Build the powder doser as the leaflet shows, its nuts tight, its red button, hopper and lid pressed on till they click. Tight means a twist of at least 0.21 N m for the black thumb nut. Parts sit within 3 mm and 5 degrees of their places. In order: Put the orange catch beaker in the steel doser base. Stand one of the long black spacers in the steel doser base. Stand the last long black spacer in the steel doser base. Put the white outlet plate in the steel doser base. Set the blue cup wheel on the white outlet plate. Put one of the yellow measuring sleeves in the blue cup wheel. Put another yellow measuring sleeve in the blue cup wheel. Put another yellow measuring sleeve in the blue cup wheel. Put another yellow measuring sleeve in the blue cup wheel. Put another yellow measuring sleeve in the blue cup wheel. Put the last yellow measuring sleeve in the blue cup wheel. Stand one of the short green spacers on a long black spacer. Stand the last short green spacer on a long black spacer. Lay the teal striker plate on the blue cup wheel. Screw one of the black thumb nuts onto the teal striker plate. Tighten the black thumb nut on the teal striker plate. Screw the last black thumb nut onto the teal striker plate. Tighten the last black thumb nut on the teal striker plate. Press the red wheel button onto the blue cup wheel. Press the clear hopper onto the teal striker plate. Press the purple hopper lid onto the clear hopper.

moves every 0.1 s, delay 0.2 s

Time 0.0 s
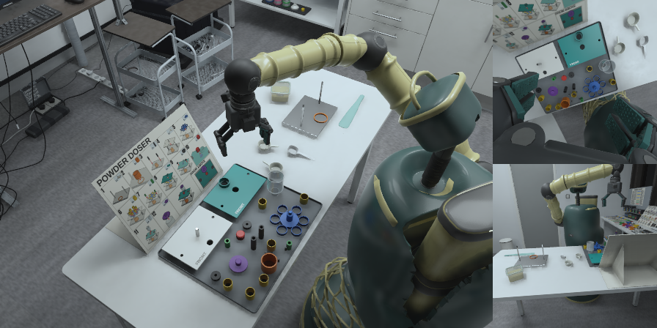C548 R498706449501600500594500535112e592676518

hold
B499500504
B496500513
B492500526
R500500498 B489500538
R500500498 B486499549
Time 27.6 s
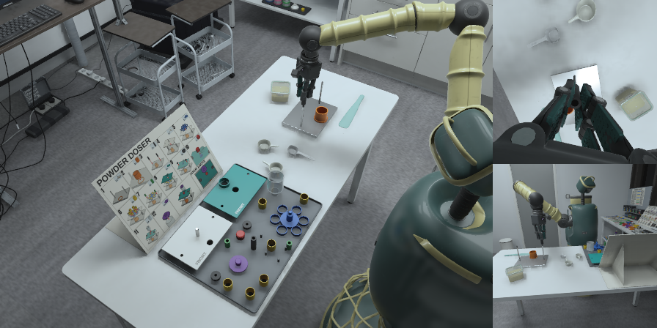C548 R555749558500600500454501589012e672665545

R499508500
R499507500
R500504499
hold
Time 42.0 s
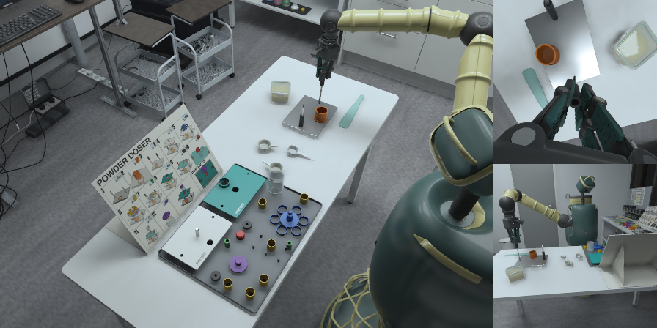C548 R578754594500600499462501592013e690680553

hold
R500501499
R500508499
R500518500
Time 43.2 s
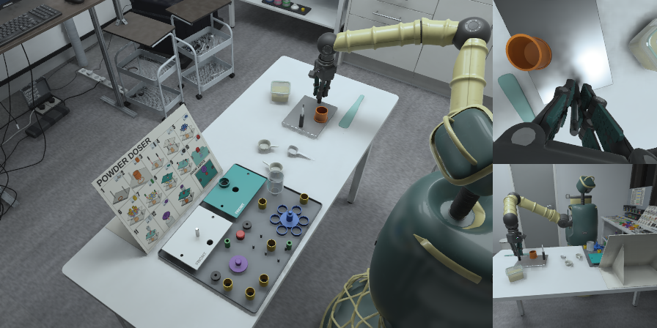C548 R579778594500600500462501592013e689688558

hold
R499499500500500500514
hold
hold
R500499499
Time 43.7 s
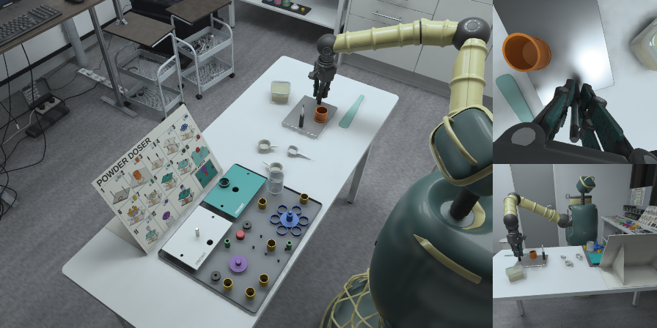C548 R578778594501600500462501592023e688688558

R500494499
R500485499
R500472499500501500500
R500460499500503500500e504488492
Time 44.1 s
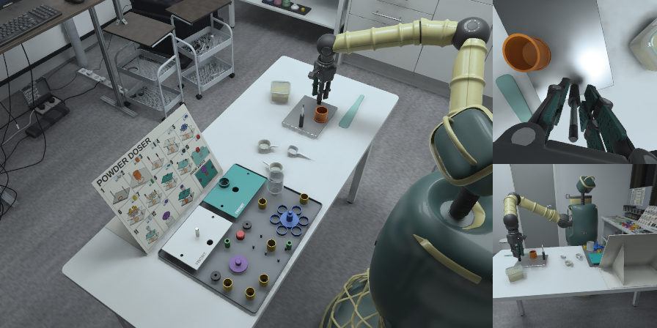C548 R578776594500600500462501592027e689687558

R497454496500505500500e502485490
R493454490500506500500e497481489
R487462480500506499497e491478488
R479475469500506499500e485478489
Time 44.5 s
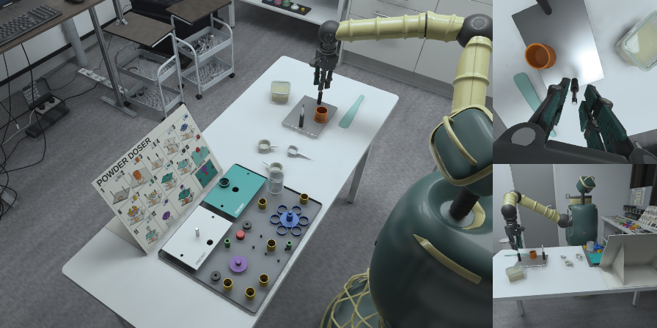C548 R577759593500600500467500594027e690680553

R473489462500506500500e480479490
R470497458500506500500e476480490
R469501456500506500500e474481490
R469502455499507500500e472481490
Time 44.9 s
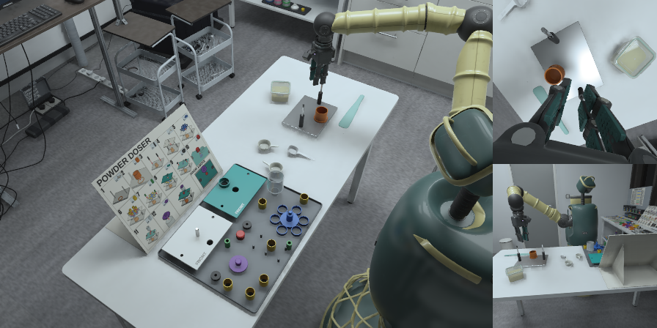C548 R568750579500600500476500597024e681670548

R469502456499507501500e471481489
R469504455499506501500e469483488
R468504455500506500500e468484487
R469504456500507500500
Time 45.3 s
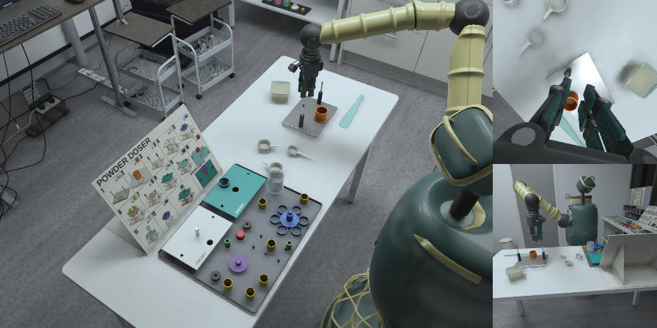C548 R554750560501600500486500599024e667661543

R469504455499507501500
R469505455499506501500e466486484
R469506456499506501500e464489484
R469506456499507501500e463489482
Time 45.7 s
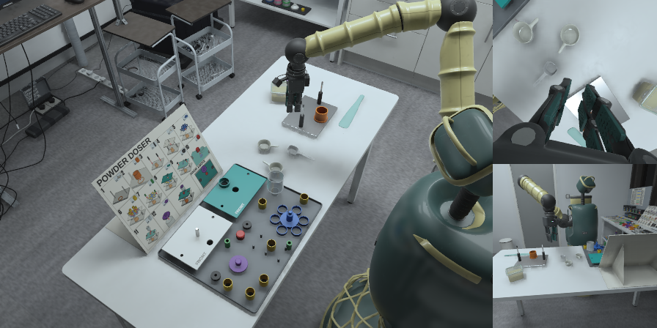C548 R540752540501600500496500600024e651654535

R469506456500507500500e462490480
R469506455500506500500
R468507456499506501500
R468506456499506501500e463494477
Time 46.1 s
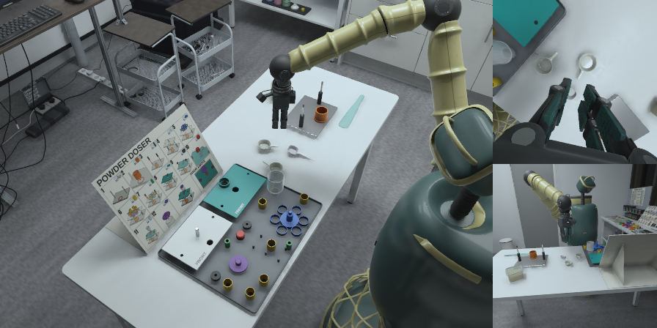C548 R526755521501600501506499600024e634649526

R469506456499507501500e463496476
R469507456500507501500e463497475
R469507456500506501500
R469506456499506500500
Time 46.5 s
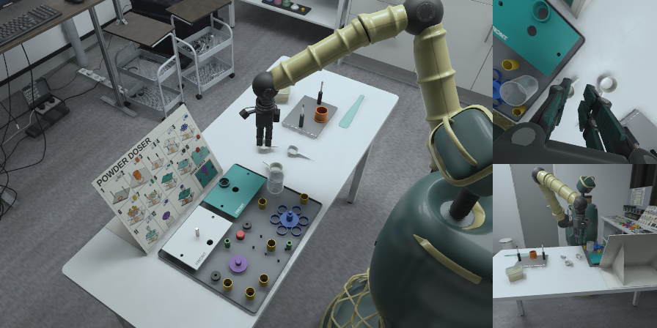C548 R512758501501600500517500599024e617646514

R469506456499507500500
R468506456500507501500e466502471
R469506456500506501500
R469506457499506501500
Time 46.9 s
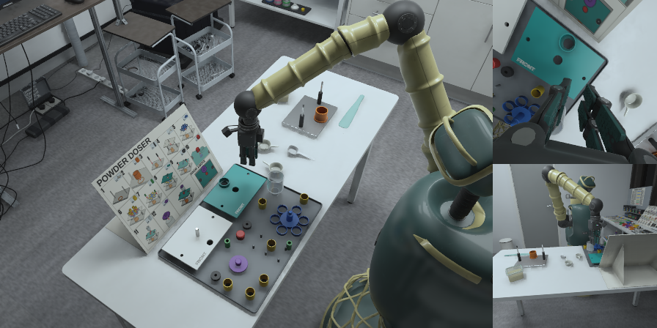C548 R498760482501600500527500596024e601646500

R469506457499507501500
R469506456500507500500e469509468
R469506456500507500500e469511469
R469507457500506501500e471512468
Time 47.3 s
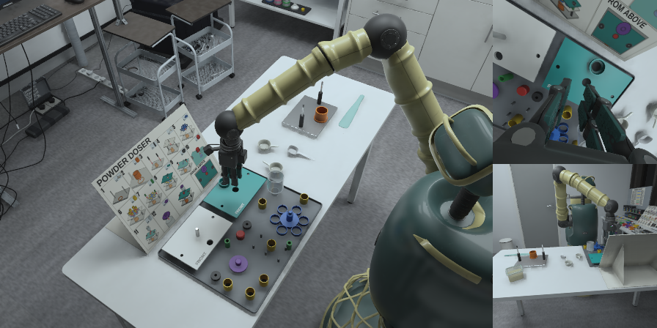C548 R484763463501600500536500593024e586649486

R469506457500506501500
R469506456499507501500
R471506459499506501500
R476507466500505501500
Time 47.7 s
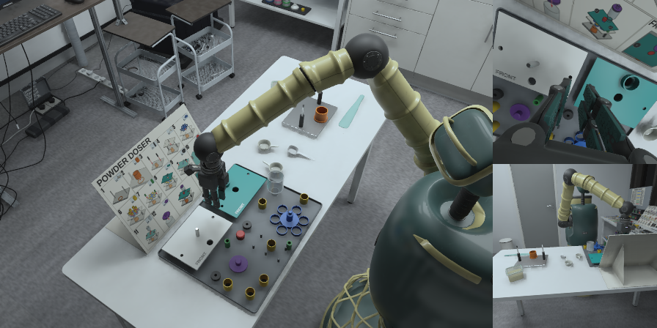C548 R470766443501600500545499589024e573655471

R481509474500504501500e482514481
R487512483500503501500e485514493
R493512491500502500500e490511501
hold
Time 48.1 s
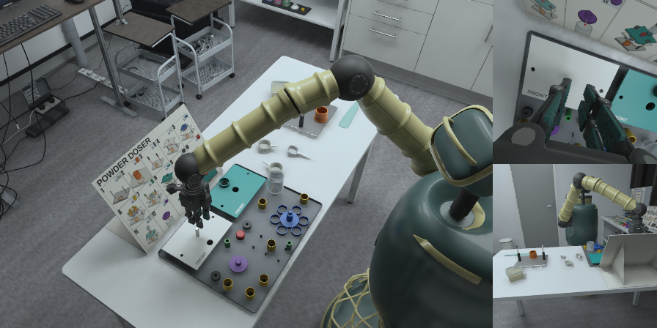C548 R460769429500600500552500585024e564662462

R499500499
R500499500
hold
hold
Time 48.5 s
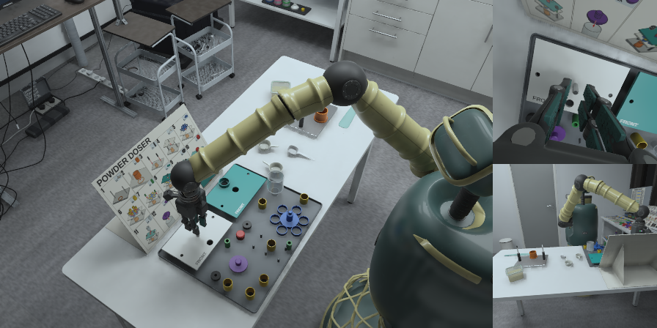C548 R459772427501600500553499585024e563664462

hold
R501500501
hold
hold
hold
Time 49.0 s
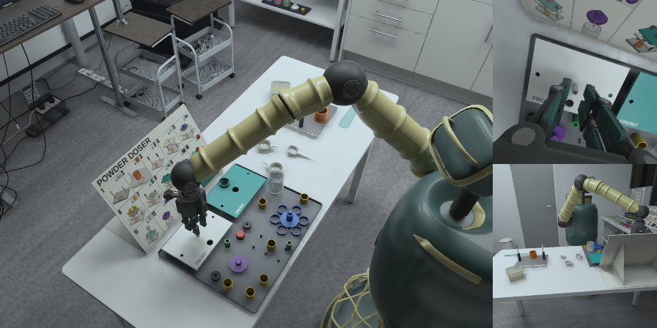C548 R459772428501600500553500585024e563663462

R500507500
R501514500
R500520500
R500521500
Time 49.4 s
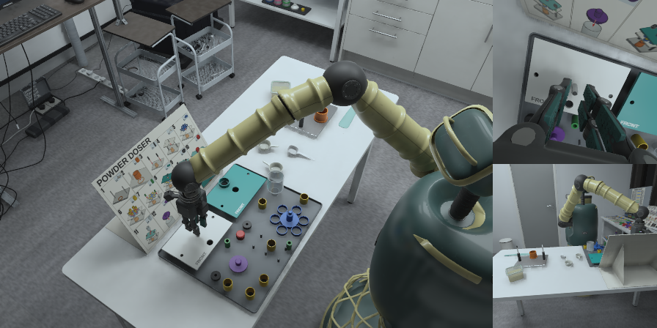C548 R460775428501600500553500585024e562664462

R500518500
R501513500
R501507500
hold
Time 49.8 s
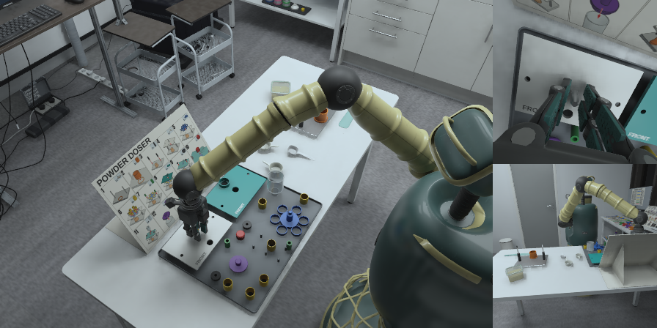C548 R460783428501600500553500585024e560667462

hold
R500499500500501501476
hold
R500500500500500500500
hold
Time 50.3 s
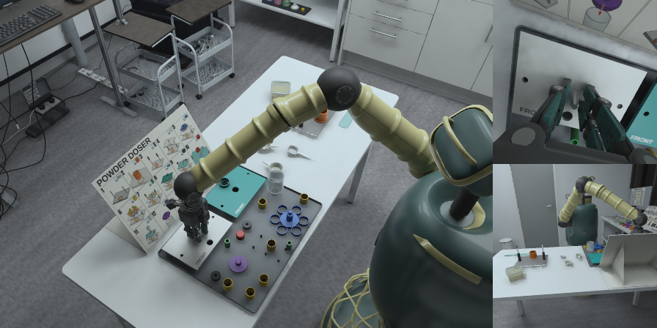C548 R460783428500600500554500584012e560667461

R500499500
R501491501
R502482503
R507479510e511490511
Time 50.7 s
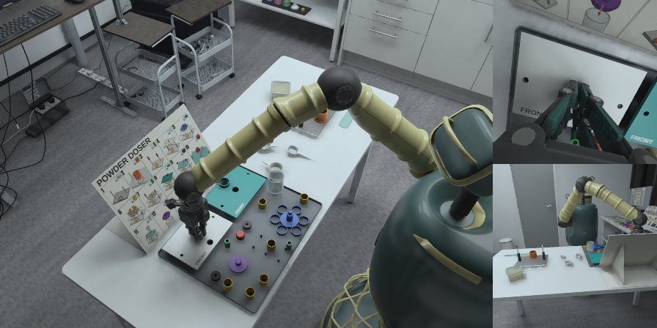C548 R460783428500600500553500585005e560666461

R512481519
R519485531
R524488538
R526490542
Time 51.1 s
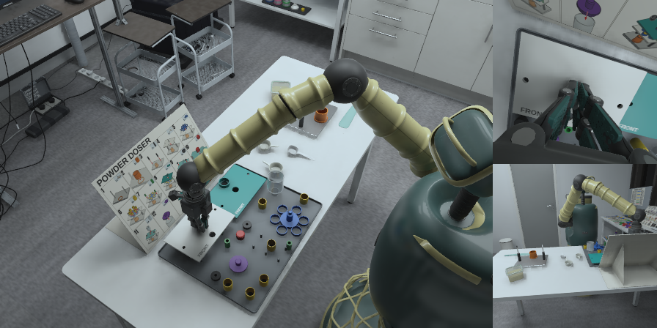C548 R464775434500600500553500585005e567660468

R527490543e526485532
R528489544
R528488545
R528489544
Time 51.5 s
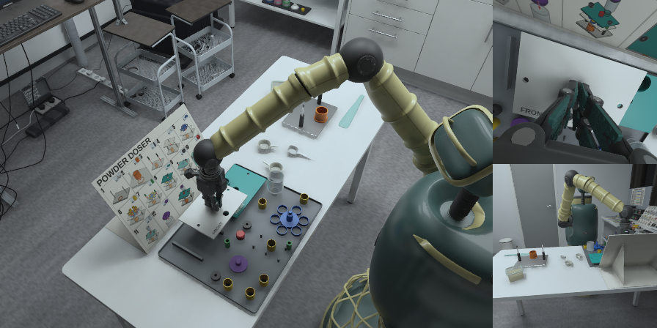C548 R475771453500600500553500585005e579653481

R528489545e530489529
R528489545e531491530
R528488545e531492527
R528489544e532493525
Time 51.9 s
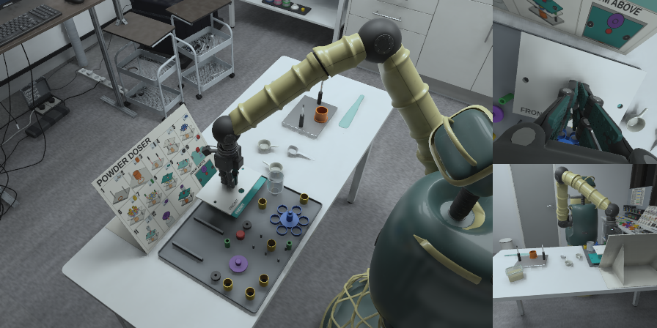C548 R488766473500600500553500585005e593648494

R528489544e532495525
R527489545e532496524
R527489545e532497523
R528488544e533498522
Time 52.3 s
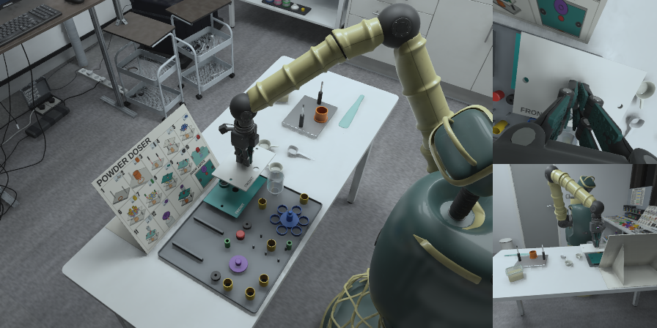C548 R501762493500600500553500585005e608645506

R528489545e533499521
R527489545e533500521
R528489545e532501520
R528489545e532502518
